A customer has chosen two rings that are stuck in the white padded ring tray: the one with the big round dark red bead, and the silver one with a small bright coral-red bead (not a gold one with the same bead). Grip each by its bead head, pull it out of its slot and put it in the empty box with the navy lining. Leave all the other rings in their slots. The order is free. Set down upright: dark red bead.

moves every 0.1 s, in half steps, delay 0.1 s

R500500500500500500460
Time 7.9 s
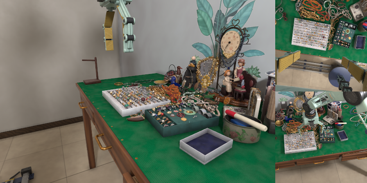C516 R476506413500600500547500412176e440345330

R503504502500500500460
R508510503500500500460
R517524507500502500460
R528536512500502500460
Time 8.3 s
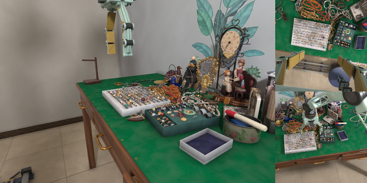C516 R477507413500600500547500412141e440346331

R541552518500502500460
R549566521500502500460
R554574524501502498460
R555578525503502499460
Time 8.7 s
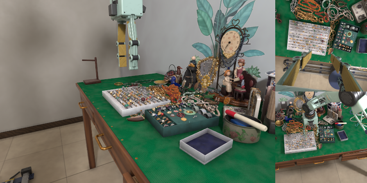C516 R486519417499600499546499411083e447355337

R550580522503502499460
R547582520504502498465
R536576518
R528566512502502497500
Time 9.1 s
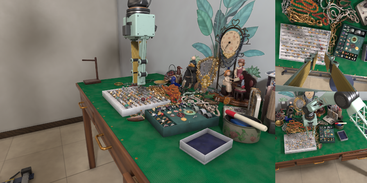C516 R497538422499600499544500410026e458373346

R515548506502502497500
R507532504
R502514501
hold
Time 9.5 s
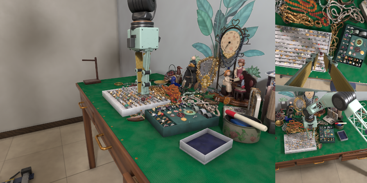C516 R499546423500600499543500410026e460379349

R500500500
hold
hold
R500506500
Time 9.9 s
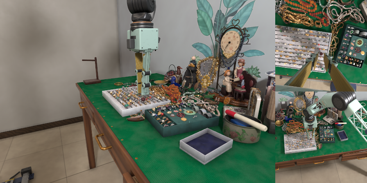C516 R499546423500600500543500410026e460378349

R499514502
R499524502
R500528500
R501526498
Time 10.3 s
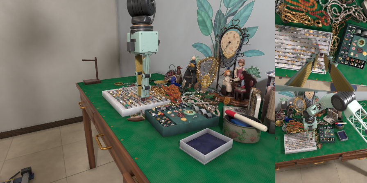C516 R499549423500600500543500410026e460380350

R500522500
R500512500
hold
R500500500
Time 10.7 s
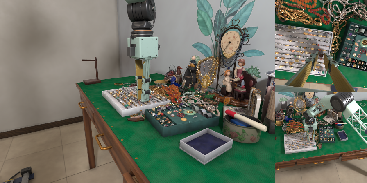C516 R499553423500600500543500410026e461383351

R500500500500502500474
hold
R500500500500500500500
hold
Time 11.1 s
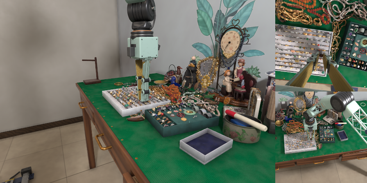C516 R499553423500600500543500410017e461383351

hold
hold
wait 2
R500496500
R500494500
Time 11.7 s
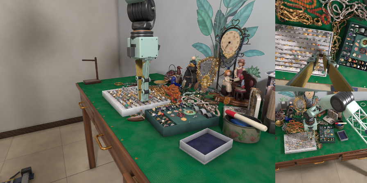C516 R499553423500600500543500410017e461383351

R500488500
R500486500
R500482500
R500480500
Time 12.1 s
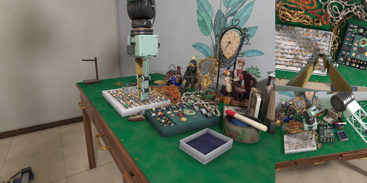C516 R499551423500600500543500410017e461382351

R500476500
R500476500
R500480500
R500482500
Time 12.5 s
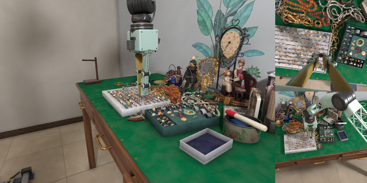C516 R499546423500600500543500410017e460379349

hold
hold
hold
hold
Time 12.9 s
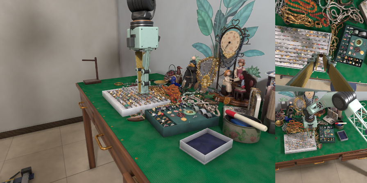C516 R499545423500600500543500410017e460378349

R503494492
R508488481
R517480461
R525480442
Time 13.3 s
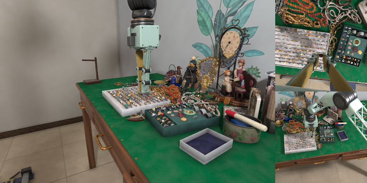C516 R501543419500600500543500410017e460374346

R536482423
R542486410
R545492402
R543496401
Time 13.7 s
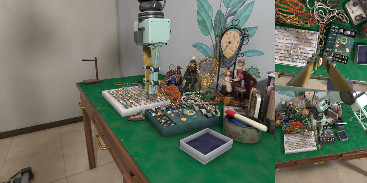C516 R509540401500600501543501410017e467366335

R544498399
R544500399
R544500399
R545500402
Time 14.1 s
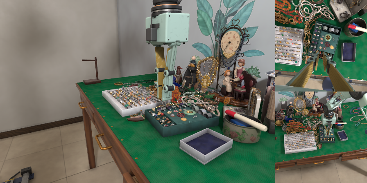C516 R519539380500600501543501410017e475360324

R543500401
R545504402
R545510402
R541518407
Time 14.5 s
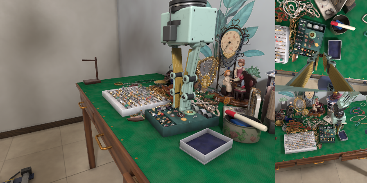C516 R528540359500600501543501410017e483356313

R534532422
R525540442
R515536467
R507526486
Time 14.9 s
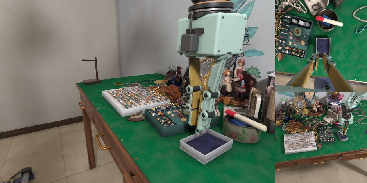C516 R534547346499600501543501410017e490358308

R502514497
hold
hold
hold
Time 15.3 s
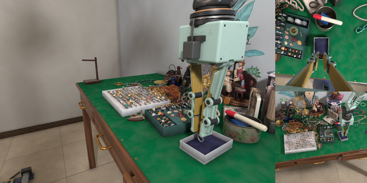C516 R534549345500600500543500410017e492361309

R500506500
R500514500
R500518500
R500516500
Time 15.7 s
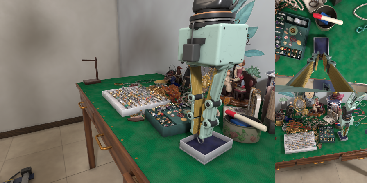C516 R534551345500600500543500410017e492362309

R500512500
R500510500
R500506500
R500504500
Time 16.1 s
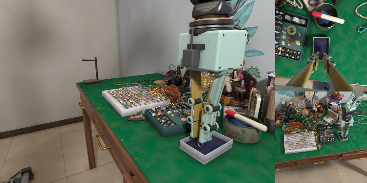C516 R534554345500600500543500410017e493364310

hold
hold
R500500500500500500510
hold
hold
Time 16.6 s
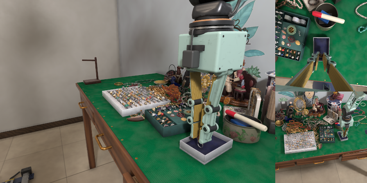C516 R534554345500600500543500410018e493364310

hold
R500498500
R500490500
R498480499
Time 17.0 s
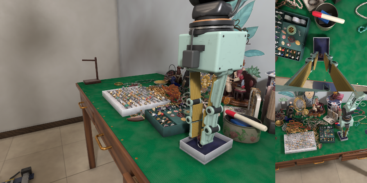C516 R534554345500600500543500410027e493363310

R500466500
R500460500
R500462500
R500474500
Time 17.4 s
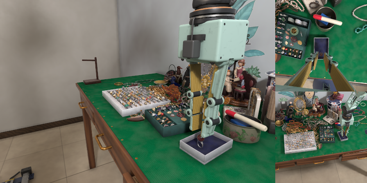C516 R534547345500600500543500410027e491359308

R502488501
hold
R500500500
hold
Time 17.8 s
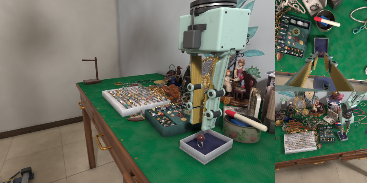C516 R534544345500600500543500410027e489357307

R499498502500502500486
R497498508500512500500
R496498517500524500500
R490496532500534500500
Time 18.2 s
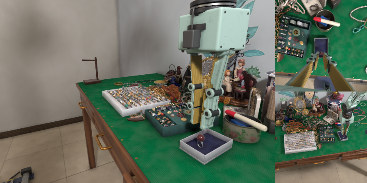C516 R534544346500600500540500408014e489357307

R485494550500538500500
R479492570500540500500
R476492585500540500500
R471494592500540500500
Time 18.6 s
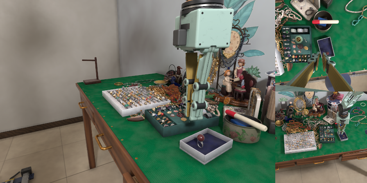C516 R530542358500600499510499400013e484359315

R471496596503540499500
R471498599503540499500
R471498599503540499500
R471498599503540499500
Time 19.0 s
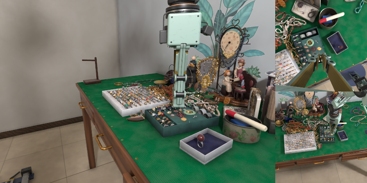C516 R525541376500600499484499401013e479362323

R471502599503538499500
R471502599504538501500
R471502599504540501500
R473502597503540499500
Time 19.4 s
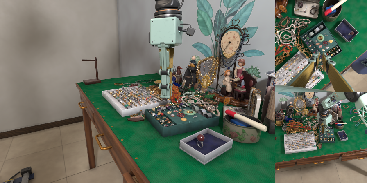C516 R519541397500600499456499410013e472369334

R471504599503540499500
R472512595503540499500
R475518587506540499500
R479524570506538499500
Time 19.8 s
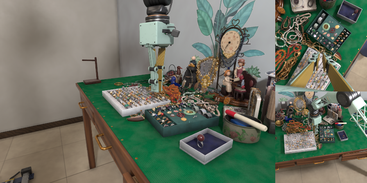C516 R512542420500600498428498431013e466381347

R484526552504538501500
R492524533504536501500
R496520517503530499500
R498510506503518499500
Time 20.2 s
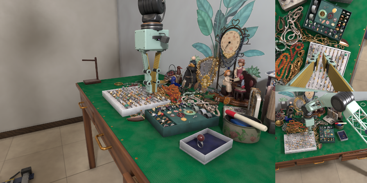C516 R509548430500600499412499453013e465388352

hold
R501500498503500499500
hold
hold
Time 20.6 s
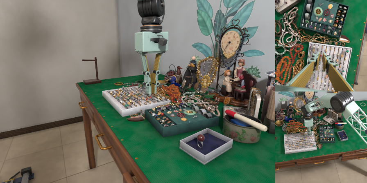C516 R509548431500600500410500457013e465388352

R503508499
R503516499
R501524498
R500524500
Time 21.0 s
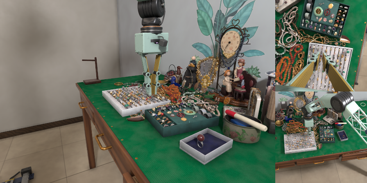C516 R509550430500600500410500457013e465389352

R500520500
R500514500
R500506500
R500502500
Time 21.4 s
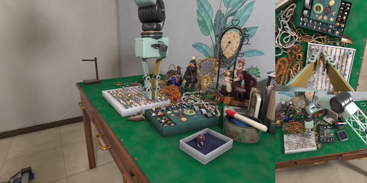C516 R509554430500600500410500457013e466392353

R500502500500500500487
hold
hold
hold
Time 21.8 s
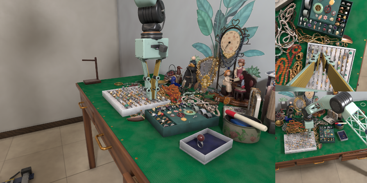C516 R509555430500600500410500457009e466392353

hold
hold
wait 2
R500494500
R500490500
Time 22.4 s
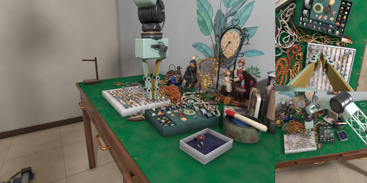C516 R509555430500600500410500457007e466392353

R500484500
R500482500
R500472500
R502462494
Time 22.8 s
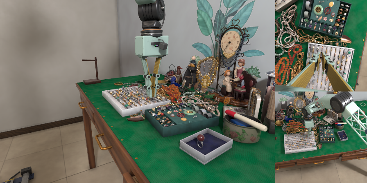C516 R509552430500600500410500457007e466390353

R513454470
R527454443
R537464417
R544480404
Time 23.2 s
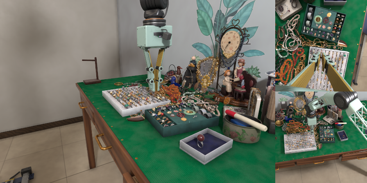C516 R514541420501600501410501457007e468378344

R546494396
R547498394
R548500397
R548500397
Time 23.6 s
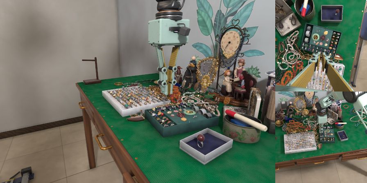C516 R523540400500600502410501457007e473371335

R548500397
R546500396
R546502396
R546502396
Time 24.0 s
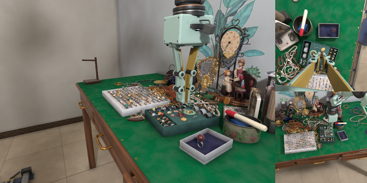C516 R534541376500600501410500457007e484364320

R548506397
R546518401
R537530417
R528538437
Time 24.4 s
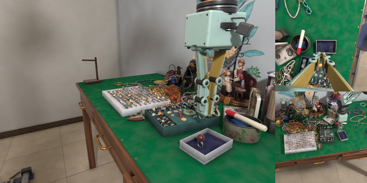C516 R542543357499600501410500457007e490362312

R518538464
R507530483
R502514497
hold
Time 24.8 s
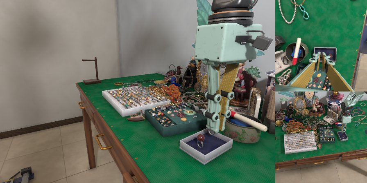C516 R546550350500600500410500457007e496366309

R500498500
hold
R500502500
R500508500501500498500
R500514500502500497500
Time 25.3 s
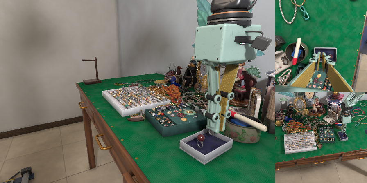C516 R546550350500600500410500457007e496366309

R500518500502500497500
R500518500502500497500
R498514499
R498508499
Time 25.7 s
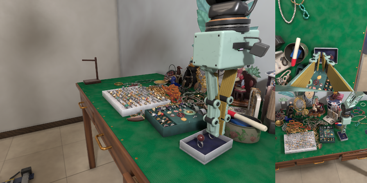C516 R546554350502600501410502457007e497368310

R500504500
R500504500
hold
hold
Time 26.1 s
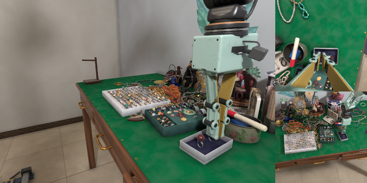C516 R546555350502600502410503457007e497368310

R500500500500500500510
hold
hold
hold
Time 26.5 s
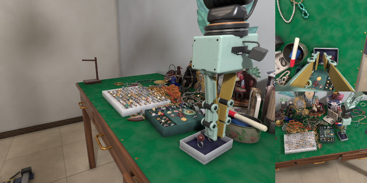C516 R546555350502600502410503457018e497369310

R500498500
R500490500
R500480500
R500464500
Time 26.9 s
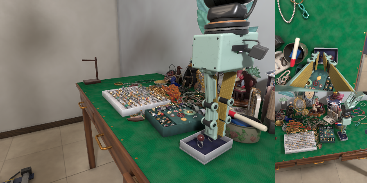C516 R545554350502600502410503457018e497368310

R500448500
R500428500
R500418500500500500526
R502418501
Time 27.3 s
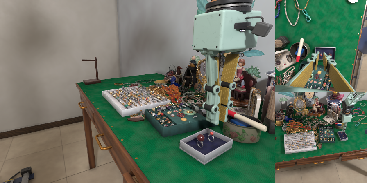C516 R546539350503600502410504457018e491357305

R500428500
R500446500
R500466500
R500486500
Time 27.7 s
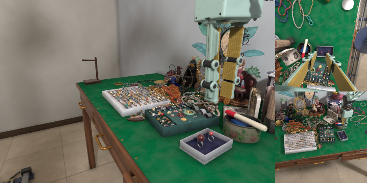C516 R545527350503600502410504457044e487351301

R502496501
hold
hold
hold
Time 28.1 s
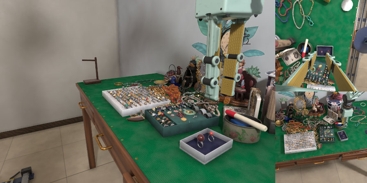C516 R546526350503600502410503457044e486350301

hold
hold
hold
hold
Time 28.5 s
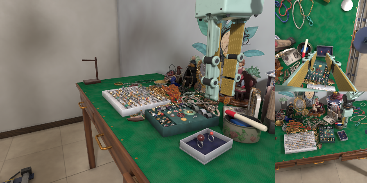C516 R546526350503600502410503457044e486350301

hold
hold
hold
hold
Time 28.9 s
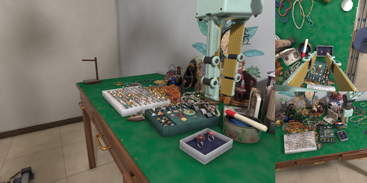C516 R546526350503600502410503457044e486350301

hold
hold
hold
hold
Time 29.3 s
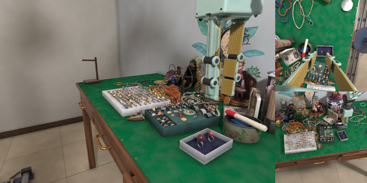C516 R546526350503600502410503457044e486350301

hold
hold
hold
hold
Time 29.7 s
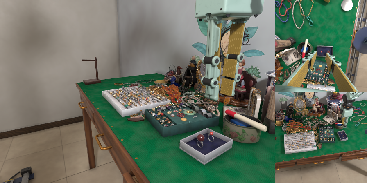C516 R546526350503600502410503457044e486350301

hold
hold
hold
hold
